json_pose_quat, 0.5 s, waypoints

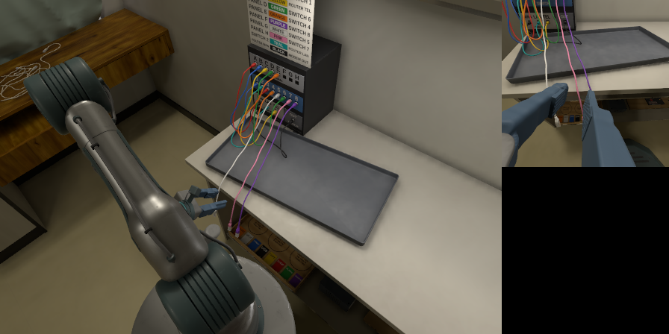R 266 302 838, 81 -4 -58, -21 -95 -23, 30. Base. Camera -10 -210 1681, 40 49 -77, 70 -71 -9
{"arm": {"position": [0.266, 0.302, 0.838], "rotation": [0.054, -0.878, 0.147, -0.453], "gripper": 0.030}, "base": [0.000, 0.000, 0.000]}

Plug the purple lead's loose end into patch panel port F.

{"arm": {"position": [0.255, 0.302, 0.779], "rotation": [0.043, -0.921, -0.055, -0.384]}}
